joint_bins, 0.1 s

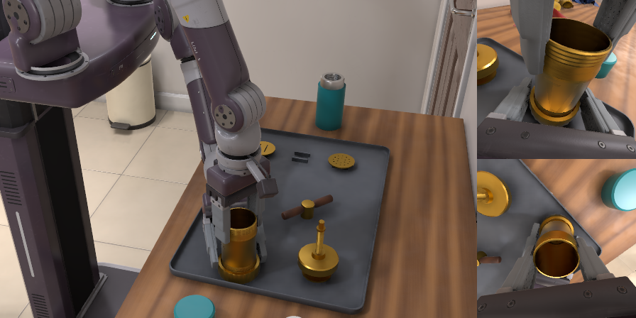R joints 20 39 26 89 0 26 -164, 446 -328 105, 0 0 -100, -59 -81 0, 59. L joints -48 75 42 35 155 40 13, 445 -325 33, 39 -83 -40, -91 -42 0, 73. Torso joints 798. Base. Camera 643 -1090 749, -21 81 -55, 97 25 0

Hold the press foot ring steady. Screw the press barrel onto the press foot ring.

128 128 128 128 126 127 167 132 128 128 128 128 128 128 128 172 128 128 128 128
